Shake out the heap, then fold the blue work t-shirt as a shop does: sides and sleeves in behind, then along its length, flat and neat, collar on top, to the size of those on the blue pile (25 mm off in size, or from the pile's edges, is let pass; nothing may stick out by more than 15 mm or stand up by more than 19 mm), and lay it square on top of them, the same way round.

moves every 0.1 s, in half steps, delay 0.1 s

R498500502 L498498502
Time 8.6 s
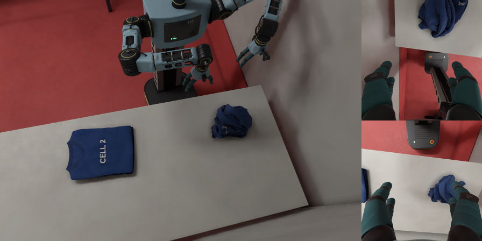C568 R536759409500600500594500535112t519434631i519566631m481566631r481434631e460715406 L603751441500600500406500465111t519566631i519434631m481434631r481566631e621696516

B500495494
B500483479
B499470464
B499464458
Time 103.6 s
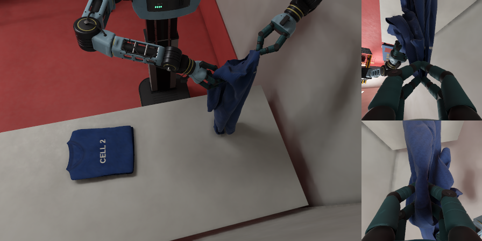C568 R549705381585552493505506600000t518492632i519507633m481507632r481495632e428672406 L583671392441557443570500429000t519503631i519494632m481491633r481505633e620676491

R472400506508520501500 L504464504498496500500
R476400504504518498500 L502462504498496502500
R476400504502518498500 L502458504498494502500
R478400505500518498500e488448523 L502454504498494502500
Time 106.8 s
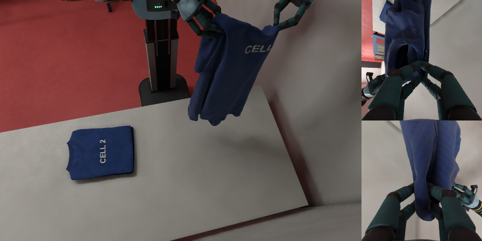C568 R535638382577550461545500589000t518491632i519507632m481507632r481496632e423639423 L586643394447553434578500437000t519503631i519494632m481491633r481505633e617667485

hold
hold
hold
hold
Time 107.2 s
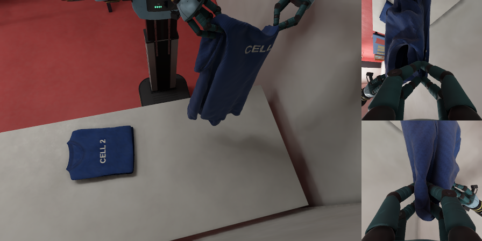C568 R535638382577550461545500589000t518491632i519507632m481507632r481496632e423639423 L586643394447553434578500437000t519503631i519494632m481491633r481505633e617667485

hold
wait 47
Lm500539471r500461470
Lt500484489i500528480m500531479r500471479
Lt500509499i500500495m500503495r500500495
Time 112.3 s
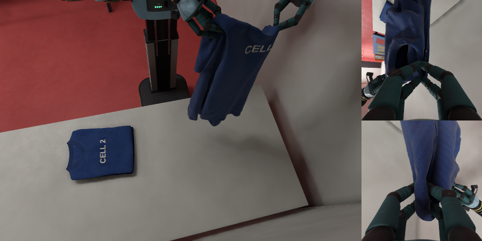C568 R535638382577550461545500589000t518491632i519507632m481507632r481496632e423639423 L586643394447553434578500437000t519503631i519494632m481491633r481505633e617667485

Lt500530501i500474499m500476499r500526499
Lt500528501i500470500m500470499r500533499
Lt500525500i500472501m500471500r500531500
Lm500486499r500516499
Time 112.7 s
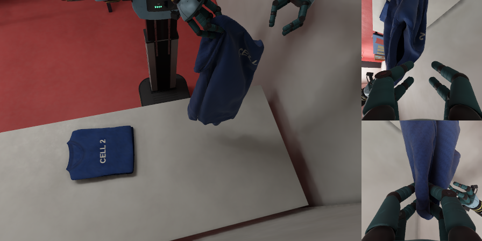C568 R535638382577550461545500589000t518491632i519507632m481507632r481496632e423639423 L586643394447553434578500437041t519530632i519472631m481470632r481529632e617667485

Lr500505499
hold
hold
hold
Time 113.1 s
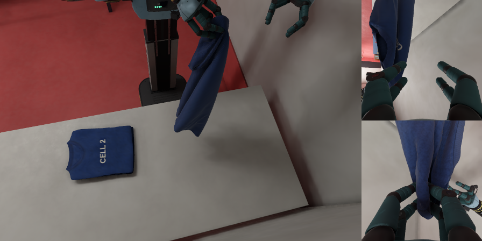C568 R535638382577550461545500589000t518491632i519507632m481507632r481496632e423639423 L586643394447553434578500437059t519538631i519463631m481462631r481538631e617667485

hold
hold
hold
hold
